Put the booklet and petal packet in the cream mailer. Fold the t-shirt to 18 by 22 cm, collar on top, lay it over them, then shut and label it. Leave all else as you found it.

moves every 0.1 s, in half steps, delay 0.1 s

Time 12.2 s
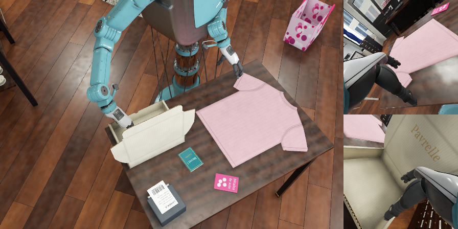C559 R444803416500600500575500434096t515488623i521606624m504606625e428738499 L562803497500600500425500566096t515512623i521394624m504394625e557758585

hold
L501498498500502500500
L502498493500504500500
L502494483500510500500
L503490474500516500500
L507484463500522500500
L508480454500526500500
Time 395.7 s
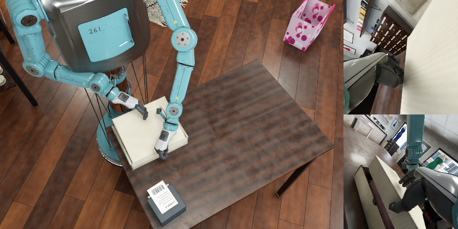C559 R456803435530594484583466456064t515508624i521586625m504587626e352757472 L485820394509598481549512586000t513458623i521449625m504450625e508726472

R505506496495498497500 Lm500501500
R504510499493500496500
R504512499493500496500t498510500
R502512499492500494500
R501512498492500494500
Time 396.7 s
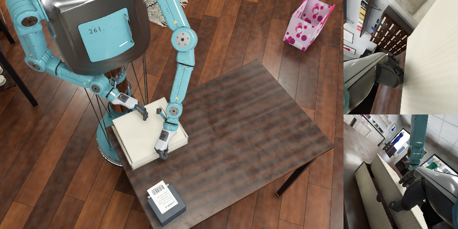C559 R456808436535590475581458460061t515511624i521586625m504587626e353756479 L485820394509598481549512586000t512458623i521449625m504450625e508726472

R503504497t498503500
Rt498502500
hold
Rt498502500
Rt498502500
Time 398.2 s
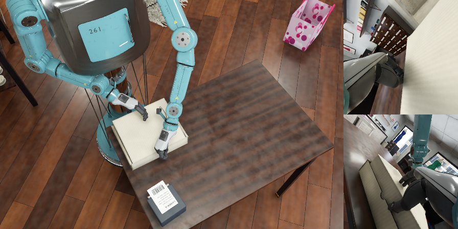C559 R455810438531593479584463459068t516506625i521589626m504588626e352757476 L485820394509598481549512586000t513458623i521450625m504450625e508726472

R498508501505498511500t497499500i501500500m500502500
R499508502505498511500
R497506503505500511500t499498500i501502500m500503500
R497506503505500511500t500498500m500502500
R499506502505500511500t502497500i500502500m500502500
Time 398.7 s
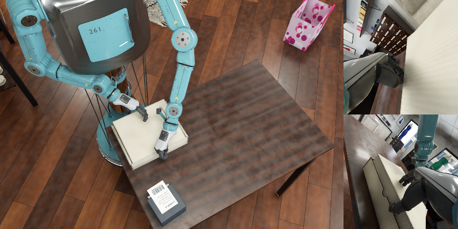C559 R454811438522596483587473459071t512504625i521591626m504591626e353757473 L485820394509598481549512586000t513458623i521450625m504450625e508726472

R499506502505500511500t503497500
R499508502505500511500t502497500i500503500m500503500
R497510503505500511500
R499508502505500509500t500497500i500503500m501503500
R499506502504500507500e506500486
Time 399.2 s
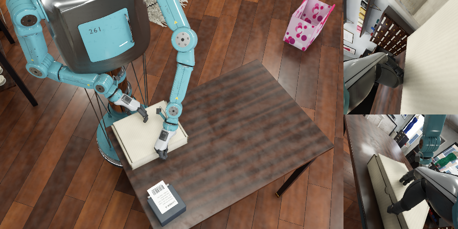C559 R453813439513598487589483458079t515500625i521595626m504595625e355758471 L485820394509598481549512586000t513458623i521450625m504450625e508726472

R499508502504500505500i500502499
R498508501504500505500
R500504500
Ri500499500m500499500
Ri500498501
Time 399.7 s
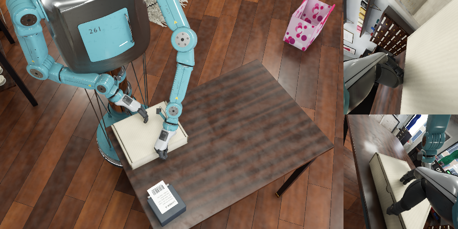C559 R452814439509599490589487457084t515498625i521597625m504597625e356758469 L485820394509598481549512586000t513458623i521450625m504450625e507726472

Rm500498500
hold
R500504500
R501506502m500497501
R499508502
R499510502i500499500
R498508501
R500508500m500497500
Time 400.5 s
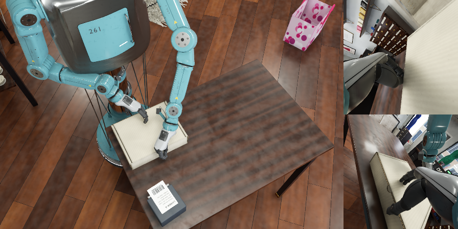C559 R453815439509599490589487457082t515498625i521595626m504596626e356758469 L485820394509598481549512586000t513458623i521450625m504450625e507726472

R500508500
R500508500
hold
R498508501
R498510501
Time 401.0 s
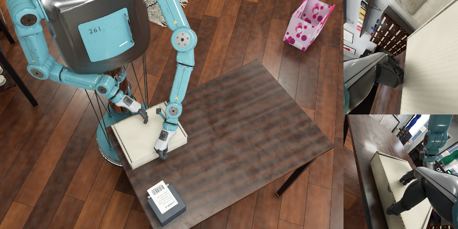C559 R453816439509599490589487457081t515498625i521595626m504595625e357758469 L485820394509598481549512586000t513458623i521450625m504450625e507726472

R498510501i500501500m500499500
R498512501
R498514499
R500500500500500500500 L500500500
R500500500501500504500
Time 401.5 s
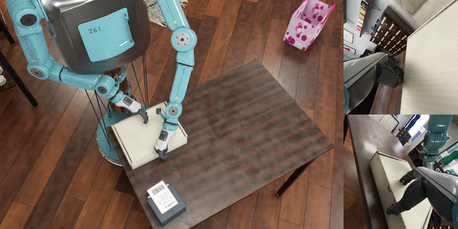C559 R453816439510599489589486457081t515498625i521595626m504594624e356758469 L485820394509598481549512586000t513458623i521450625m504450625e507726472

Rm501500501
hold
hold
R500502500m500502501
R500502500502500501500
R500500500 L501498498
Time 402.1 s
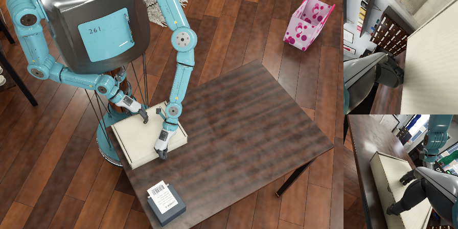C559 R453816439509599489589487457081t515498625i521596626m504594625e357758469 L485820394509598481549512586000t513458623i521450625m504450625e508726473

R500496500m500503501 L503492497
R500488500501500502500m500503500 L505482495
R502480499i500499500m500500499 L507474496
R500474494499502498500t501501500m500501499 L510470499501504502500
R499474488496506495500t501510501i500494501m500497500 L514468506502508501500i500502499
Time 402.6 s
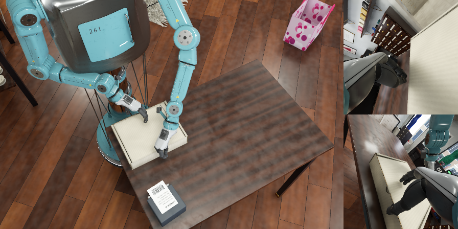C559 R453813439508599490589488457082t515498625i521595626m504596625e356758469 L486816393508598481549513586000t514459623i521450625m504450625e510723472

R499476473494508491500t500502500i500498500m500497500 L519468518503514503500
R502478456491510490500t500502500i500497500m500495500 L527470532504516505500
R502484448491510488500t500500499i500499499m500495500 L532474541504518507500
R502490446491512488500i500498499m500495500 L532476543504518507500
R498494447491512488500t500502500i500497500m500495500 L529480544502518506500
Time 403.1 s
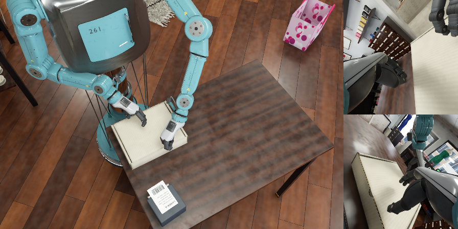C559 R453807429516597483584477451072t515503625i521591626m504591625e355758469 L492808401502598483560513579000t514459623i521449625m504450625e521714474

R498494449491512488500t500504500i500495500m500495500 L525484545504516505500
R499496451490512486500t500504500i500494500m500495500 L524486543504516505500
R499498451490512486500m500495500 L522488544504516505500
R498498449491512488500t500504500i500495500m500495500 L520490544504516505500
R500498448491512488500t500504500i500495500m500495500 L519490547504516505500
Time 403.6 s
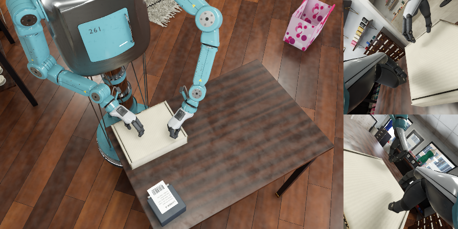C559 R453806415525593473575464445061t515507625i521584625m504583625e357758470 L498804413495599485570514570000t514459623i521449625m504450625e530708481

R502500448490512486500t500504500 L519490547504516505500
R505500449490512486500t500504500i500496500m500496500 L518490549504514505500
R507500450489512489500t500504500i500497500 L516494550504514505500
R510500454489512489500t500504500 L513496548502514506500
R508502469494510491500t500501500e530500502 L508498531501510504500
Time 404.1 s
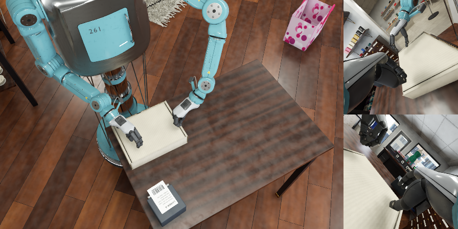C559 R455806401531587461564451441049t515513625i521578625m504578625e364759472 L502802425489599488578516560000t514459623i521449625m504450625e537704487

Rt500509499i500494499m500496499e497500482 L504498514
Rt500502500i500499500m500499500e479500470
Re473500462
R502498499m500502500e471498454
Re471496448
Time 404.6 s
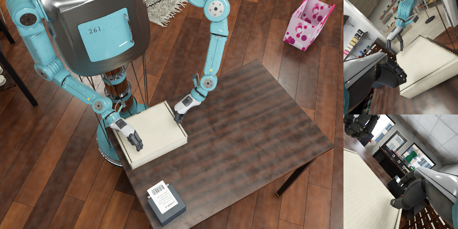C559 R455806398532585459560448440043t515517624i521576625m504576625e365759468 L503802428487599489580517558000t514459623i521449625m504450625e538704490

Ri500501500m500501500e472492441
Re474488436
R500500492498502499500t500502500i500499500e486488448 L501500504500502500500
R507502473494506493500t500506499i500496500m500498500e510496476 L502500516501504502500
R514504459492510488500t500503500i500497500m500497500e533504499 L504500524501506502500
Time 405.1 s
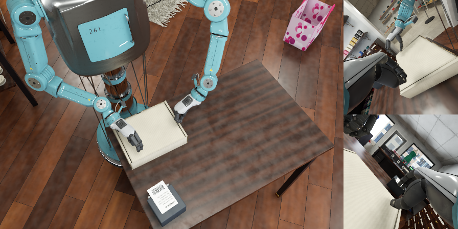C559 R456805397533584457559446440044t515517625i521576625m504577625e359757454 L503802429487599489581517557000t514459623i521449625m504450625e538704490

R517504456492512486500t500507499i500496500e543506505 L506500521501506502500
R517504456491512488500t500499500i500499500m500499500 L503500512
R516506458491512488500t500502500i500498500m500499500 L501500504
R513506465493510489500t500506499i500495499m500497499
R512504474494508491500t500499500i500499500m500499500 L500500500
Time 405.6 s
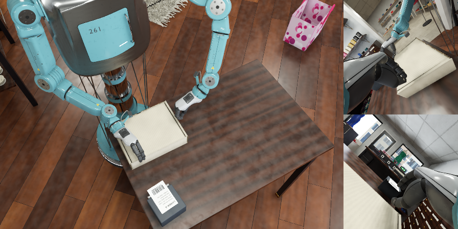C559 R460807385537576447546435439036t515522624i521572625m504574625e369757452 L504802433486598490582518554000t514459623i521449625m504450625e540703492

R509502481495506495500t500498500i500501500m500499500
R509500487497504497500
R504502493
R501500496499500498500
hold
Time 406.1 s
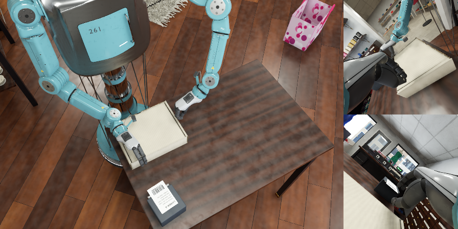C559 R462807381538573443541432439036t515521624i521572625m504573625e374756449 L504802433486598490582518554000t514459623i521449625m504450625e540703492

hold
hold
hold
hold
R498502501
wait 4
R500498500
Re495512505 Le504500499
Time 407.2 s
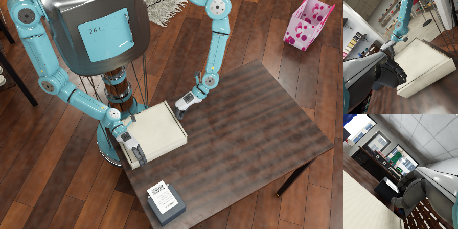C559 R462807381538573443541431440036t515521624i521572625m504573625e374756448 L504802433486598490582518554000t514459623i521449625m504450625e540703492

Re492522508 Le506502500
Re488528509 L500500500e509502502
Re488530509 Le511502503
Re489534511 L500498500e511504503
R500498500e489538511 Le511504503
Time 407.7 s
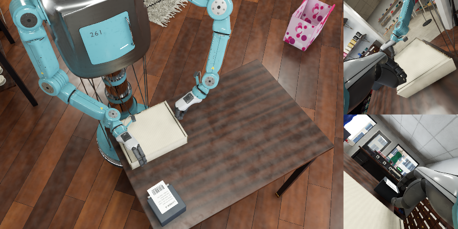C559 R462807381538573443541432440036t515521624i521572625m504573625e372761450 L503802433486598490582517554000t514459623i521449625m504450625e541704492

Re488542509 L500498500e513504503
R500498500e488544508 Le513504503
Re489544505 Le511504503
Re490544501 Le511506503
Re489544497 Le509506504
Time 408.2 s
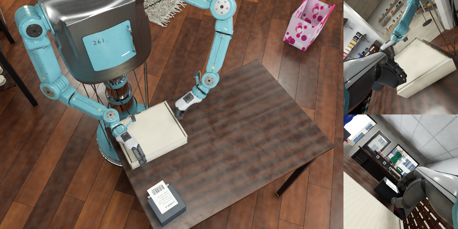C559 R462807381538573443541432440036t515521624i521572625m504573625e369772453 L503801433486598490582518554000t514459623i521449625m504450625e545705493

Re490542494 Le509506504
Re492540492 Le507506502
R500500500e491540490 Le507506502
Re492540488 Le507508502
Re492538488 L500502500e505508503
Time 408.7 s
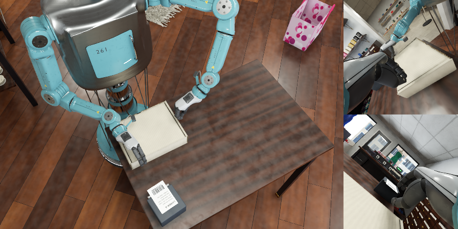C559 R462807381538573443541432440036t515521624i521572625m504573625e366783451 L503801433486598490582518554000t514459623i521449625m504450625e547707494

Re495532489 Le504506501
R500502500e497524490 Le502506501
Re498518492 L500500500e502504501
Le502506501
L500502500
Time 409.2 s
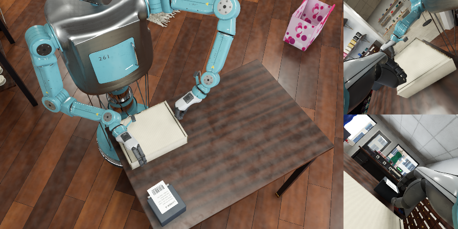C559 R462807381538573443541432440036t515521624i521572625m504573625e365791448 L503801433486598490582518554000t514459623i521449625m504450625e548708495

hold
hold
hold
hold
hold
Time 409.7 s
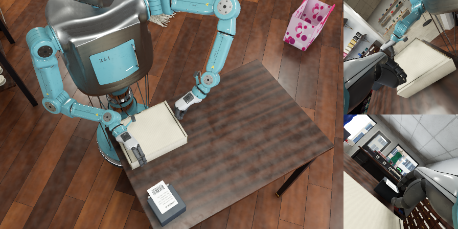C559 R462807381538573443541431440036t515521624i521572625m504573625e364793448 L503802433486598490582518554000t514459623i521449625m504450625e549708495

R503504497t500501500
R504506493t500505500i500497500m500499500
R508508483t500501500i500499500
R510510475t500499500i500501500
R514514469
R518516466i500501500
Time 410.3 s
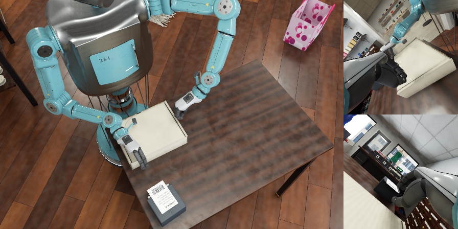C559 R463809378538573443541431440033t515523624i521571625m504572625e367793446 L503802433486598490582518554000t514459623i521449625m504450625e549708495

R518516466499500498500e524490481
R518512466e521486471
R520512466e519486464
R520514466e522490467
R521512463
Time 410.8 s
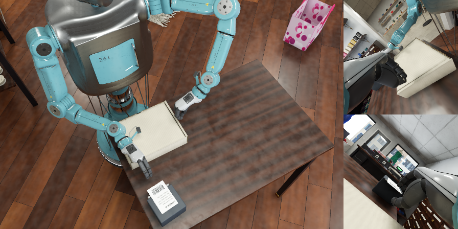C559 R468812369539572443540431440035t515521624i521572625m504572625e373790440 L503802433486598490582518554000t514459623i521449625m504450625e548708495

R522508465
R524504467
R524502467
R521502469
R517502472
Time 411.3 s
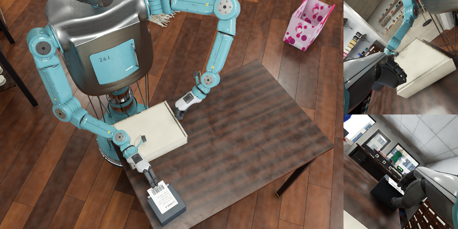C559 R474814359539572443540431440035t515521624i521572625m504572625e381788434 L503802433486598490582518554000t514459623i521449625m504450625e548708495

R514500482
R509498487
hold
hold
hold
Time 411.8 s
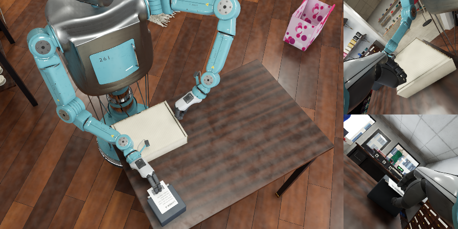C559 R477814355539572443540431440035t515521624i521572625m504572625e386786431 L503802433486598490582518554000t514459623i521449625m504450625e548708495

R500498500498500501500t500504500i500496500m500496500
R501496498
Ri500496500m500496500
R502498499500498500500t500503500i500496500m500496500
Rt500503500i500496500m500496500
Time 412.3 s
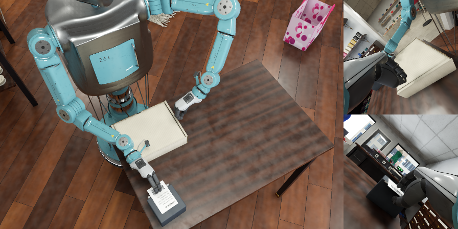C559 R478814354539572442541431441027t515525624i521568625m504568625e386786431 L503802433486598490582518554000t514459623i521449625m504450625e548708495

Ri500496500m500496500
Rt500503500
Rt500501500i500501500m500501500
Rt500503500i500498500m500499500
Rt499500500i500499500
Rt500501500m500499500
Rt500506499i500496499m500498500
Rt500504500i500496500m500496500
hold
